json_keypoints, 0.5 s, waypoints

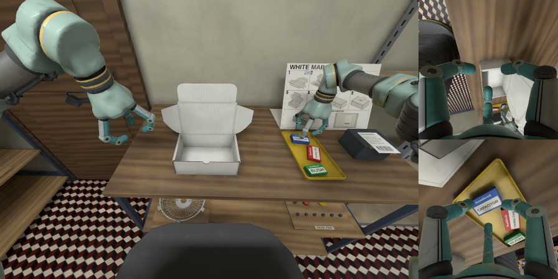R 624 -403 60, 0 1 -100, -94 -35 0, 56, tips 0 -38 146, 31 18 145, -30 18 145. L 446 214 201, 21 -9 -97, 86 49 14, 50, tips 0 33 134, 29 -16 134, -28 -17 134. Base. Head 1 42. Camera 110 1 473, 74 1 -67, 1 -100 0
{"right": {"points": [624.5, -404.1, 179.6, 659.8, -389.9, 59.5, 588.4, -416.9, 59.6], "thumb": [0.0, -37.6, 145.7], "index": [30.9, 17.8, 145.3], "middle": [-30.4, 17.7, 145.4]}, "left": {"points": [421.1, 224.8, 317.5, 475.8, 230.7, 205.3, 415.7, 196.9, 195.8], "thumb": [0.0, 32.6, 133.9], "index": [28.6, -16.0, 133.7], "middle": [-28.5, -16.8, 133.7]}, "base": [0.0, 0.0, 0.000], "head": [0.011, 0.726]}

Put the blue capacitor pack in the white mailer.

{"right": {"points": [623.8, -407.8, 142.5, 662.1, -392.5, 22.5, 585.1, -421.6, 22.5], "thumb": [0.0, -38.9, 146.5], "index": [34.4, 19.9, 146.6], "middle": [-33.9, 19.6, 146.7]}, "left": {"points": [421.6, 224.3, 317.4, 476.4, 230.2, 205.2, 416.0, 196.2, 195.7], "thumb": [0.0, 33.4, 134.6], "index": [28.7, -16.0, 133.6], "middle": [-28.7, -17.0, 133.8]}, "base": [0.0, 0.1, 0.000]}
